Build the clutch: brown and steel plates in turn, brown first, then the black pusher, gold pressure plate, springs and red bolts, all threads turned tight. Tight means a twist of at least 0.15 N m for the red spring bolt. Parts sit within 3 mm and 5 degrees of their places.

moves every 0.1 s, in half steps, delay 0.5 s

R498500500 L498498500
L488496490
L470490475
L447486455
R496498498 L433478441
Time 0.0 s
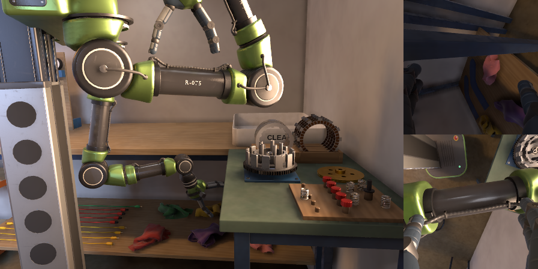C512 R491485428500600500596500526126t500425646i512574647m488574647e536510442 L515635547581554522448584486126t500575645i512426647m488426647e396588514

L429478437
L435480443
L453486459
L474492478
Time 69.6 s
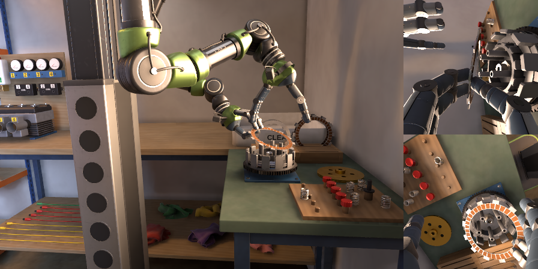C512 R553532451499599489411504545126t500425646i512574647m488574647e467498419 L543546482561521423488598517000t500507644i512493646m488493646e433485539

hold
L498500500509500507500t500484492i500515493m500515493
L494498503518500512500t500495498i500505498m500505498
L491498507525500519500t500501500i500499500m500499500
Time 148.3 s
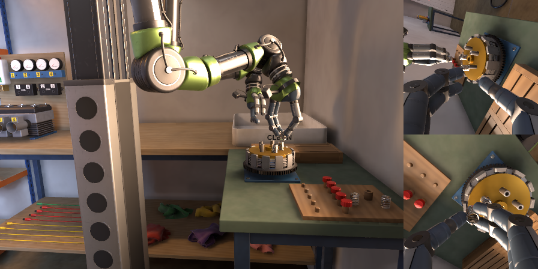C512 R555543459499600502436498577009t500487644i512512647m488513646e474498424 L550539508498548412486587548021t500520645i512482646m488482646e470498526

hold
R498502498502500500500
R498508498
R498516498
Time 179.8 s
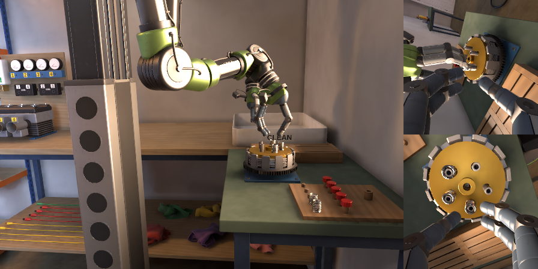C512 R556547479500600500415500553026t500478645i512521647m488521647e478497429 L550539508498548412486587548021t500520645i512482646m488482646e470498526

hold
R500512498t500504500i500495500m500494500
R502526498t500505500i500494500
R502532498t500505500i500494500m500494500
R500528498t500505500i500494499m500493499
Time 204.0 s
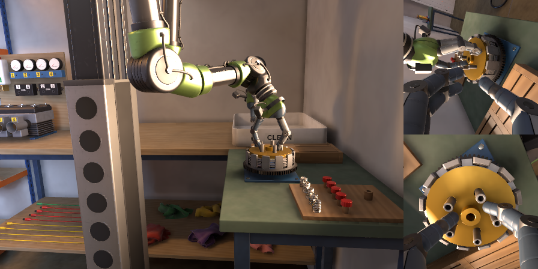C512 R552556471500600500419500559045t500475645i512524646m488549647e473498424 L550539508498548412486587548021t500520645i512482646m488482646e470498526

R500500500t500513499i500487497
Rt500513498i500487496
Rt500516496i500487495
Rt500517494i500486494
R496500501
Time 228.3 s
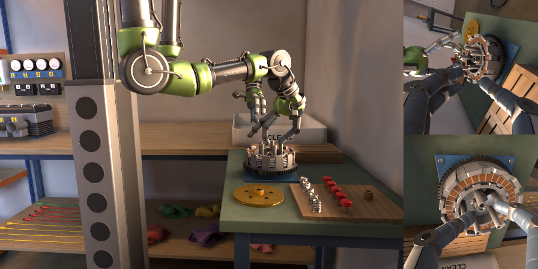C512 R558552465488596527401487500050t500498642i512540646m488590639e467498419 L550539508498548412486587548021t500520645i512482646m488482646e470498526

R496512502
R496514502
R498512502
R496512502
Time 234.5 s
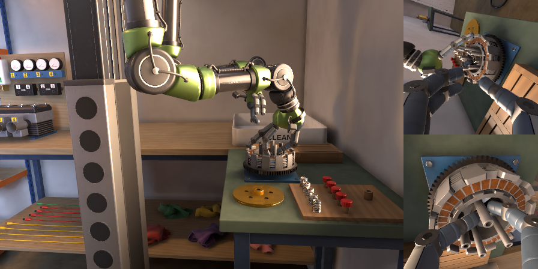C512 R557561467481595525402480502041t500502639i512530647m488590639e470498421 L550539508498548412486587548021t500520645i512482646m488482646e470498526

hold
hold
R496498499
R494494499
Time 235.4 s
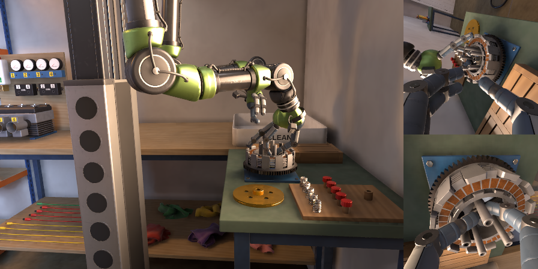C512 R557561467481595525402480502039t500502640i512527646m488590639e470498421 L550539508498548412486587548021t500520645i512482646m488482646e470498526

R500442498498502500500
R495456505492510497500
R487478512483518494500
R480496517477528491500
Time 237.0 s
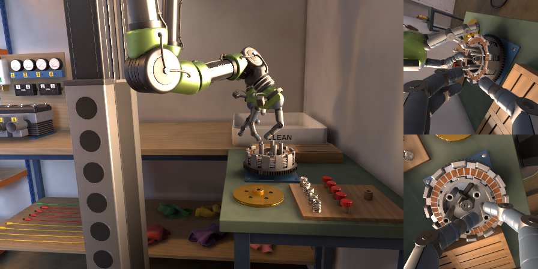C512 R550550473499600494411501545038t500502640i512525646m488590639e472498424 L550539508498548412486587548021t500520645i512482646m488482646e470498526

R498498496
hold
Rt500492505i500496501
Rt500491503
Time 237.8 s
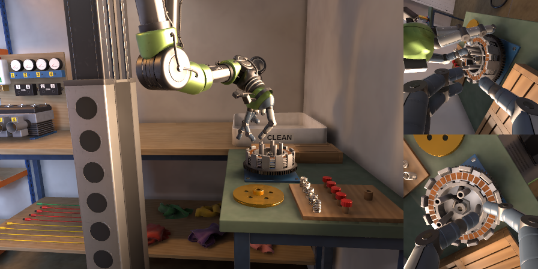C512 R546551476502598478421515560038t500502640i512525646m488590639e477497431 L550539508498548412486587548021t500520645i512482646m488482646e470498526

Rt500491501i500494499
Rt500491501i500494499
Rt500491501i500493499
Rt500491501i500494499
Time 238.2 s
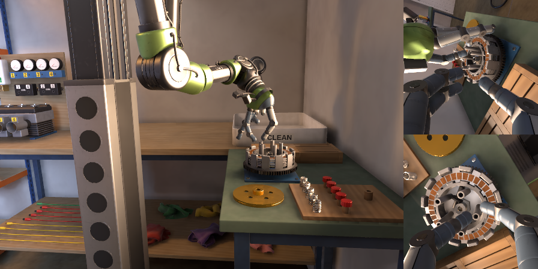C512 R546551476502598478421515560046t500492643i512521647m488590639e477497431 L550539508498548412486587548021t500520645i512482646m488482646e470498526

Rt500491501i500494499
Rt500491500
Rt500491500
Rt500491500
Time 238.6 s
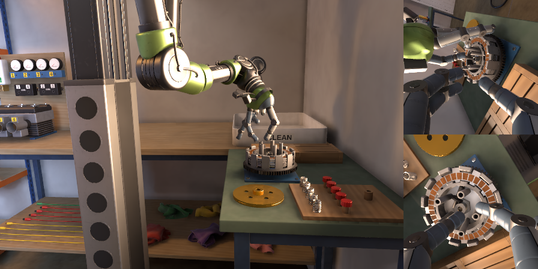C512 R546551476502598478421515560053t500482645i512514647m488590639e477497431 L550539508498548412486587548021t500520645i512482646m488482646e470498526

Rt500493500i500496498
hold
Ri500497498
hold
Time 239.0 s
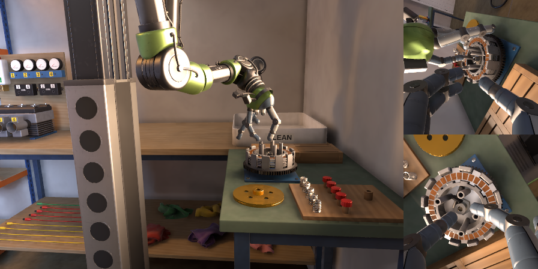C512 R546551476502598478421515560060t500471646i512507646m488590639e477497431 L550539508498548412486587548021t500520645i512482646m488482646e470498526

hold
hold
Rt500499500
hold
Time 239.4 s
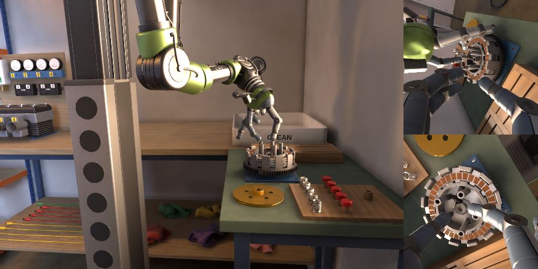C512 R546551476502598478421515560067t500462646i512504644m488590639e477497431 L550539508498548412486587548021t500520645i512482646m488482646e470498526

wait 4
R500500498
hold
hold
hold
R498500496508496501500
R495502495516494502500
R495506491523490503500
R493506491527488503500
R493508491531486502500
R495506493531486502500
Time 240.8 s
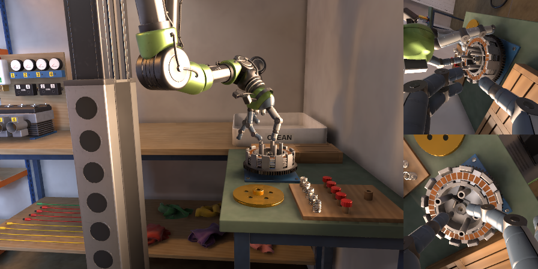C512 R546551476502598478421515560068t500461646i512503643m488590639e477497431 L550539508498548412486587548021t500520645i512482646m488482646e470498526

R497508492529486502500
R497510492525488503500
R501518494516492502500
R505522493
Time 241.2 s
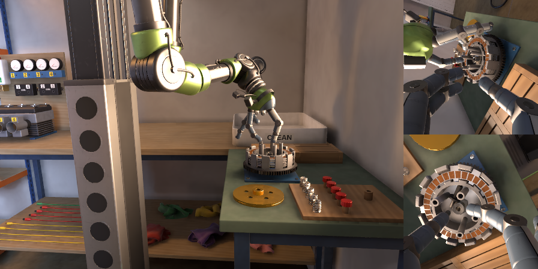C512 R546552475501599490418506557068t500461646i512503643m488590639e474498426 L550539508498548412486587548021t500520645i512482646m488482646e470498526

R505524493
R505520495502500500500
R504514498
hold
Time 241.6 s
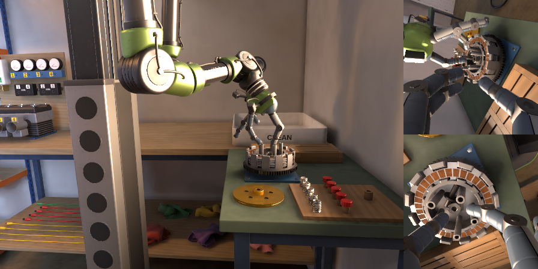C512 R546553474499600507413496550068t500461646i512503643m488590639e468498420 L550539508498548412486587548021t500520645i512482646m488482646e470498526

hold
hold
R498498498
R499500496500498498500
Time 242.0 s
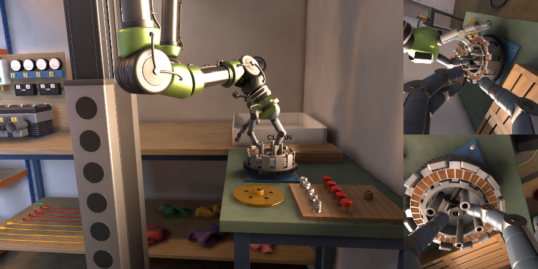C512 R547557473498599511413493548068t500461646i512503643m488590639e467498419 L550539508498548412486587548021t500520645i512482646m488482646e470498526

R503502496498498496500
R505506495497498494500
R505508495499498496500
R503510496500498498500
R501512496
R500512498
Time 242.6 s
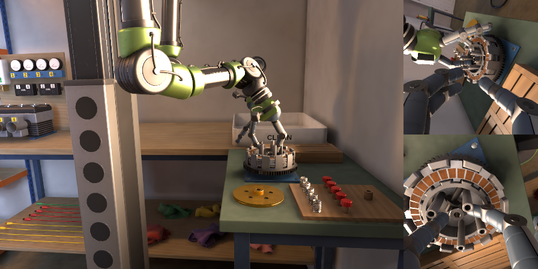C512 R547558473498599511413493548068t500461646i512503643m488590639e467498419 L550539508498548412486587548021t500520645i512482646m488482646e470498526

R498512498i500499499
R498512498
R498510500i500499499
R498506500i500500499
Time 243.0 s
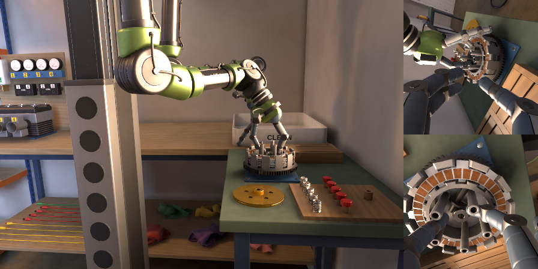C512 R548560472500599510412495547068t500461646i512503643m488590639e467498419 L550539508498548412486587548021t500520645i512482646m488482646e470498526

R498504500i500501500
hold
R496502499t500500499i500501501
hold
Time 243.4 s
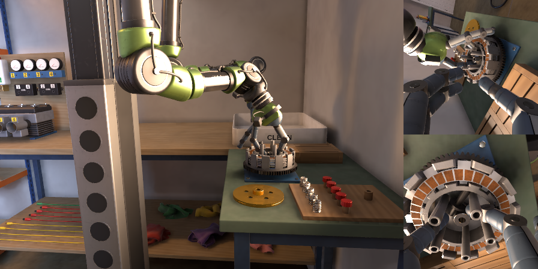C512 R549562472500599510412496547068t500461646i512502643m488590639e467498419 L550539508498548412486587548021t500520645i512482646m488482646e470498526

Ri500501502
Rt500501500
Rt500505500
Rt500508500i500499498
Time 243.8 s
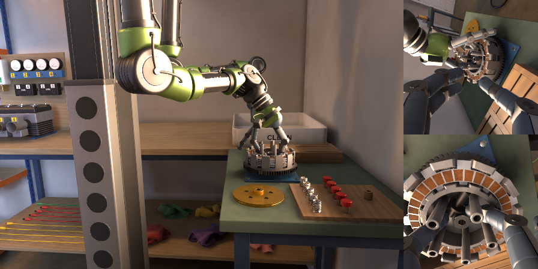C512 R549563472500599510412496547068t500461646i512502642m488590639e467498419 L550539508498548412486587548021t500520645i512482646m488482646e470498526

Rt500508501
Rt500508501i500500498
Rt500508500i500499498
Rt500510499
Rt500510498i500498499
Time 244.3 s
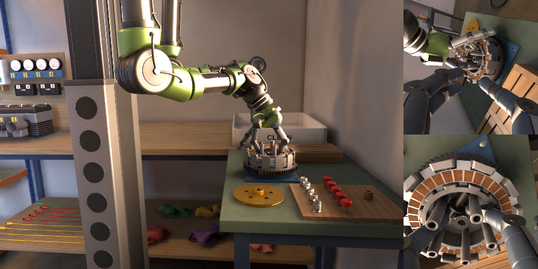C512 R549563472500599510412496547067t500462645i512502643m488590639e467498419 L550539508498548412486587548021t500520645i512482646m488482646e470498526

Ri500497500
Rt500508497
Rt500507498i500496500
Rt500502498
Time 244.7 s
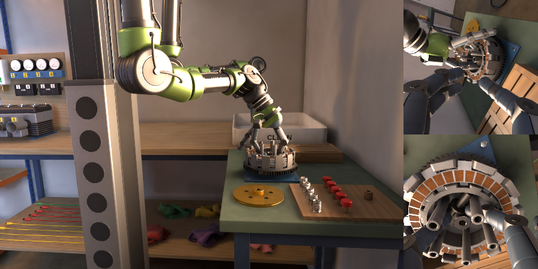C512 R549563472501599510412496547063t500466646i512501641m488590639e467498419 L550539508498548412486587548021t500520645i512482646m488482646e470498526

Rt500498500i500498500
Rt500495501i500500501
Rt500493502i500502500
Rt500493502i500504500
Rt500494502i500504500
R500494500t500501500i500504500
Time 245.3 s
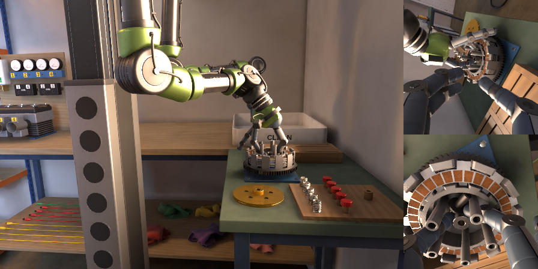C512 R549563472501599510412496547058t500470644i512499642m488590639e467498419 L550539508498548412486587548021t500520645i512482646m488482646e470498526

R498486500t500504499i500504500
R498476500t500505499i500504501
R498466500i500501501
R498454500i500498501
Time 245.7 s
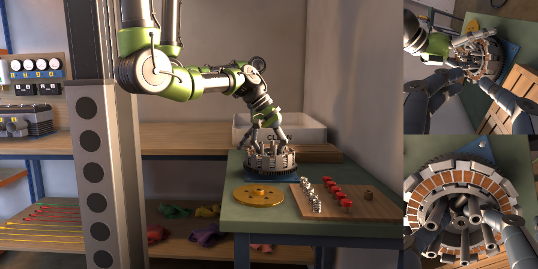C512 R549563472500599510412496547065t500463646i512500642m488590639e467498419 L550539508498548412486587548021t500520645i512482646m488482646e470498526

R498444498i500497500
R498440498
R498442498i500498499
R498460500
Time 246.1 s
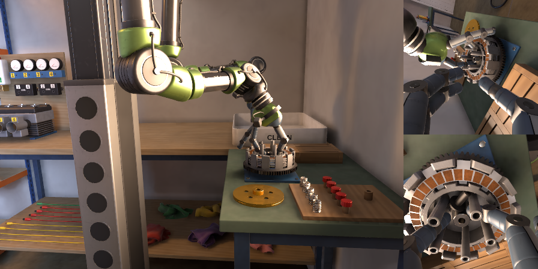C512 R549561472500599510412496547065t500465646i512504641m488590639e467498419 L550539508498548412486587548021t500520645i512482646m488482646e470498526

hold
hold
hold
Lt500496500i500509500m500489500
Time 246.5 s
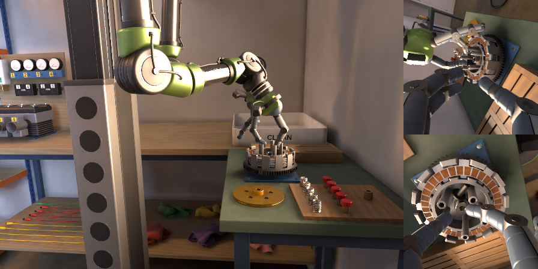C512 R549553472501599510412496547063t500466646i512502642m488590639e467498419 L550539508498548412486587548021t500520645i512482646m488482646e470498526

Li500512498m500484502
Li500512498m500481503
Li500508498m500481502
Lm500481500
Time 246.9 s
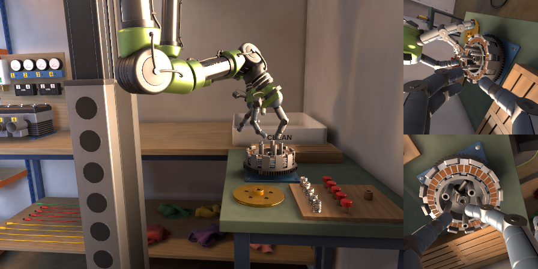C512 R549548472501599510412496547063t500466646i512501642m488590639e467498419 L550539508498548412486587548021t500520645i512482646m488482646e470498526

Lm500481499
Lm500481498
Lm500481496
Lm500482496
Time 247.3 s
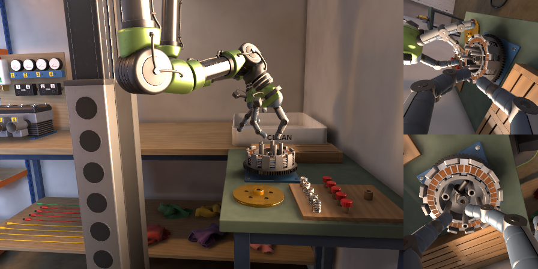C512 R549548472500599510412496547063t500466646i512501642m488590639e467498419 L550539508498548412486587548020t500516645i512493645m488465649e470498526

Lm500486496
Lm500490497
Lm500492498
Lm500494499
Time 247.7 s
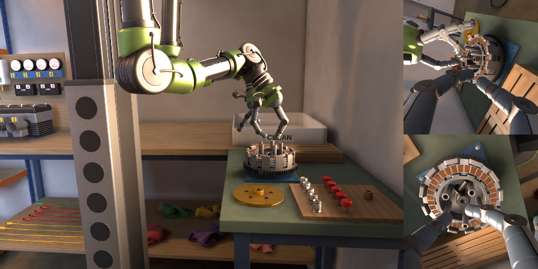C512 R549548472500599510412496547063t500466646i512501642m488590639e467498419 L550539508498548412486587548030t500516645i512496644m488443648e470498526

Lm500494499
Lm500494498
Lm500494498
L496498499m500494497
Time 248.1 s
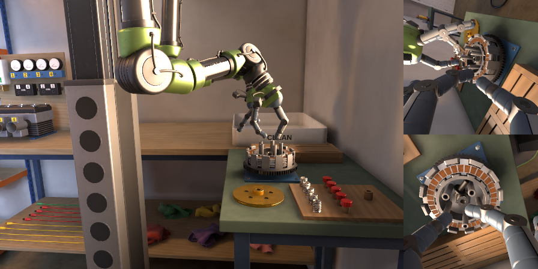C512 R549548472500599510412496547063t500466646i512501642m488590639e467498419 L550539508498548412486587548038t500516645i512496644m488426644e470498526

Lm500494498
Lm500495498
Lm500496498
hold
